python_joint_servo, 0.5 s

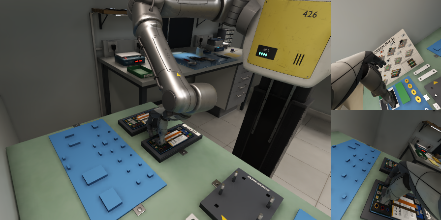R joints 88 32 -108 95 -103 93 3, 532 -159 829, 19 -4 -98, -10 -99 2, 5, tips 17 35 122, 19 67 124, 7 47 78, -11 44 70. L joints 53 77 -36 132 64 -85 64, 589 307 1111, 0 0 -100, -100 0 0, 104, tips 9 10 133, 25 -112 135, 7 -113 135, -11 -113 131. Torso joints 724. Base. Camera 849 219 1229, -60 -63 -50, -75 65 7
right.servo_j([1.530, 0.555, -1.887, 1.653, -1.793, 1.619, 0.050])
right.gripper.move(0.005)
right.move_thumb(0.017, 0.035, 0.122)
right.move_index(0.019, 0.067, 0.124)
right.move_middle(0.007, 0.047, 0.078)
right.move_ring(-0.011, 0.044, 0.070)
left.servo_j([0.925, 1.344, -0.634, 2.300, 1.117, -1.486, 1.118])
left.gripper.move(0.104)
left.move_thumb(0.009, 0.010, 0.133)
left.move_index(0.025, -0.112, 0.135)
left.move_middle(0.007, -0.113, 0.135)
left.move_ring(-0.011, -0.113, 0.131)
torso.move(0.724)
base.move(0.000, 0.000, 0.000)

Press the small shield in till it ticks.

right.servo_j([1.534, 0.580, -1.874, 1.678, -1.794, 1.596, 0.040])
right.move_index(0.019, 0.066, 0.124)
right.move_middle(0.007, 0.047, 0.080)
right.move_ring(-0.011, 0.044, 0.071)
